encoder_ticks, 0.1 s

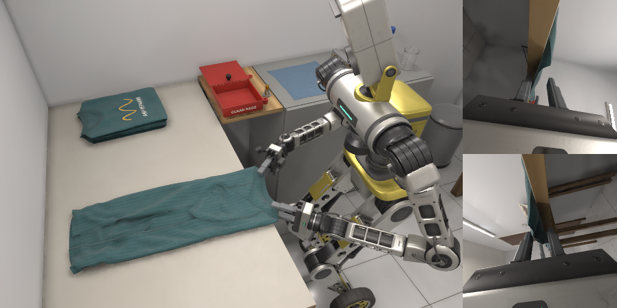R joints -33 15 -7 119 -71 30 -12, 339 -92 787, 74 67 0, 0 0 -100, 30. L joints -23 34 -32 120 -142 -10 66, 343 70 788, 79 -61 0, 0 0 100, 30. Torso joints 336. Base. Camera 673 777 1748, -18 -71 -68, -97 26 -1
1667,2213,1966,3405,1237,2385,1910,30,1782,2439,1685,3412,434,1938,2794,30,336,0,0,2048

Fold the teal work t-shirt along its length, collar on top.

1667,2218,1962,3413,1230,2377,1919,30,1777,2435,1691,3420,435,1946,2789,30,336,0,0,2048
